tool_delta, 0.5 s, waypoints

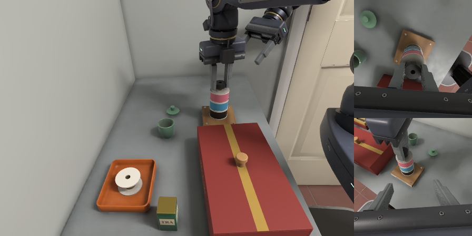R 202 247 654, -62 67 -42, -56 0 83, 78. L 106 288 559, 0 100 0, 97 0 22, 30. Base. Camera 415, -4 58 81, 100 6 0

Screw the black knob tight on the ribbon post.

R500500500 L500500501500500592470 B500500500
